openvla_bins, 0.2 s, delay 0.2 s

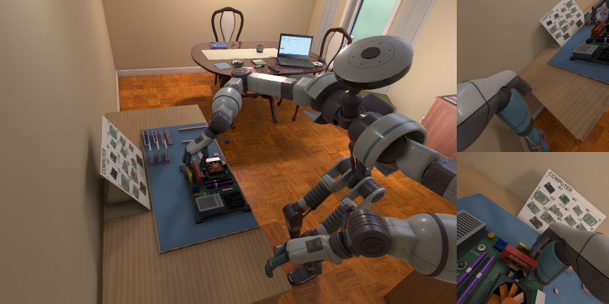R -155 63 1241, -9 76 64, -94 16 -31, 26, tips 21 35 153, 29 82 155, 9 81 155. L 192 340 744, -8 78 62, 100 7 4, 119, tips 22 14 152, 30 -130 154, 6 -130 154. Base. Camera 949, 9 -77 -63

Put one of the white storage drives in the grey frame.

129 122 123 128 128 128 53 128 128 128 128 128 128 128 128 128 128 128 128 128 128 128 255 128 128 128 128 128 128 128 128 128 128 128 128
